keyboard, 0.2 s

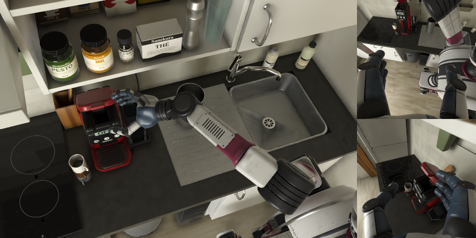R -133 852 496, -88 45 14, 10 -12 99, 82, tips 0 -51 145, 23 49 147, 0 49 147, -23 49 147. L 332 714 -11, -39 64 66, 89 7 45, 126, tips 0 76 145, 23 -74 147, 0 -74 147, -23 -74 147. Camera 1322, 5 87 50, 100 -6 0

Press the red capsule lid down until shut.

R> a41 r13 s3 i1 e2 j1 z2
